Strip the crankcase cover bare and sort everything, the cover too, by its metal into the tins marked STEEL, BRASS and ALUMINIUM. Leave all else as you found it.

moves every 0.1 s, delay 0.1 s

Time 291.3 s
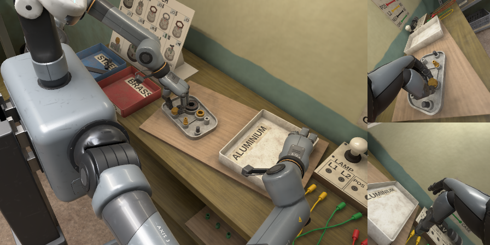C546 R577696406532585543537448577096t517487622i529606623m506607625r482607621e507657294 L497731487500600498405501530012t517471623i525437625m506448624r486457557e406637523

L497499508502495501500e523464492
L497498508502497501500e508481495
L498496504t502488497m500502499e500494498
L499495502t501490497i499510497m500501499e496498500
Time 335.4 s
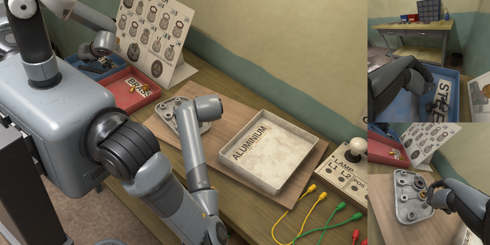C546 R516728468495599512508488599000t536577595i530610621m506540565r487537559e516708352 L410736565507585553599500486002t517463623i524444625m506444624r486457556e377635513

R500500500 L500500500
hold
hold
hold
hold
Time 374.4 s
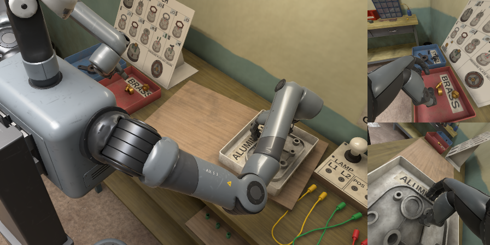C546 R571730451508599493426510566058t516508623i527582625m506582625r487542558e538688369 L445716513541585534576488436022t517480608i526428609m506456575r487460567e382625512

R494461495509513494500t500501500m500502500r500499506
R490461491518524489500r500499505
R486464487524529489500e472522440
R484467486526529490500r500500502e461527447
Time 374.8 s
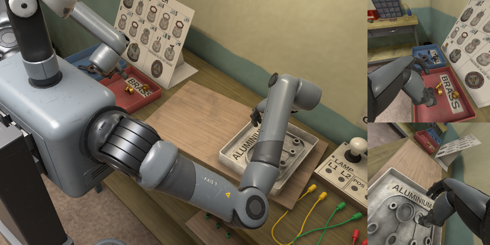C546 R569715450517598505441507580061t516507623i527585625m506585625r487540564e535689356 L445716513541585533576488436022t517480608i526428609m506456575r487460567e381625512

R486472489523525493500t500501500
R489477493519518495500
R492484495513512497500
R495489496508507499500
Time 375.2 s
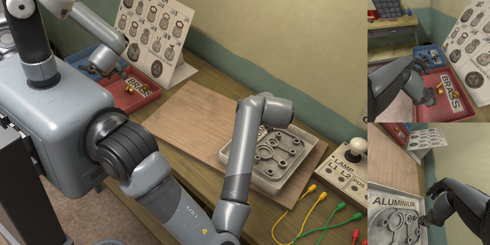C546 R564702445535590527473482595060t516508623i527585625m506585625r487540566e519699339 L444715512541585534576488436022t517480608i526428609m506456575r487460567e382625512

R498494497504503500500
hold
R500500500
hold
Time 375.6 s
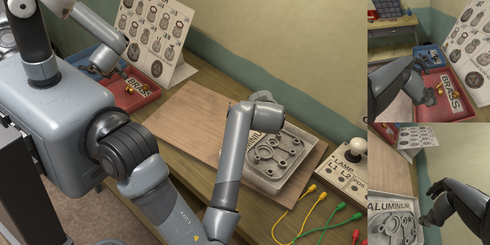C546 R563699444538587532479475594060t516508623i527585625m506585625r487540566e515702336 L445716512541585534576488436022t517480608i526428609m506456575r487460567e382625512

hold
hold
hold
hold
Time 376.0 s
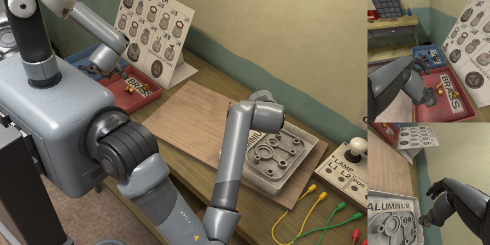C546 R563699444538587531479475595060t516508623i527585625m506585625r487540566e515702337 L445716513541585534576488436022t517480608i526428609m506456575r487460567e382625512

hold
hold
hold
hold
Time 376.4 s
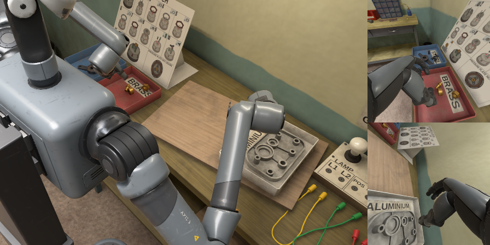C546 R563699444538587531479475595060t516508623i527585625m506585625r487540566e515702337 L445716513541585534576488436022t517480608i526428609m506456575r487460567e382625512

hold
hold
hold
hold
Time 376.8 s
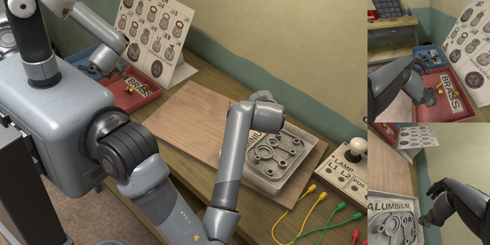C546 R563699444538587531479475595060t516508623i527585625m506585625r487540566e515702337 L445716513541585534576488436022t517480608i526428609m506456575r487460567e382625512

done
